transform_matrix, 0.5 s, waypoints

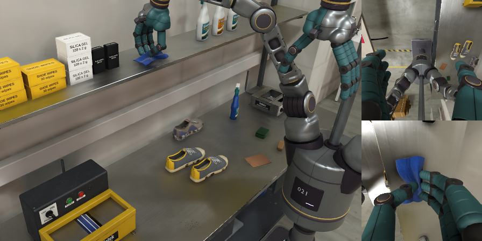R 476 -807 749, 0 -29 -96, -1 -96 29, 5, tips 0 -25 231, 37 6 234, 0 8 235, -37 3 234. L 453 -3 878, 0 0 -100, 0 -100 0, 202, tips 0 120 232, 37 -117 234, 0 -117 234, -37 -117 234. Camera 1593 406 1373, -64 -56 -53, -68 73 5
right matrix: 1.000 -0.008 -0.001 0.476 -0.008 -0.958 -0.286 -0.807 0.001 0.286 -0.958 0.749; gripper: 0.005; thumb: 0.000 -0.025 0.231; index: 0.037 0.006 0.234; middle: 0.000 0.008 0.235; ring: -0.037 0.003 0.234
left matrix: 1.000 0.000 -0.001 0.453 0.000 -1.000 -0.001 -0.003 -0.001 0.001 -1.000 0.878; gripper: 0.202; thumb: 0.000 0.120 0.232; index: 0.037 -0.117 0.234; middle: 0.000 -0.117 0.234; ring: -0.037 -0.117 0.234

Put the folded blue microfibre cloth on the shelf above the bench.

right matrix: 1.000 -0.007 -0.003 0.476 -0.008 -0.954 -0.301 -0.820 -0.001 0.301 -0.954 0.745; gripper: 0.002; thumb: 0.000 -0.024 0.231; middle: 0.000 0.006 0.234
left matrix: 1.000 0.000 -0.001 0.453 0.000 -1.000 0.000 -0.003 -0.001 0.000 -1.000 0.878
